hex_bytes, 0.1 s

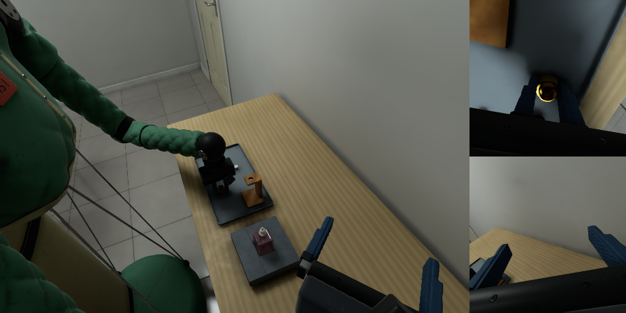R 143 333 150, 55 19 82, 84 -4 -55, 110. L -128 720 562, 0 100 0, -93 0 -36, 28. Camera 739, -8 70 71, 99 11 0

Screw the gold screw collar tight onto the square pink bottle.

800800800800800800000800800800800800800FFF
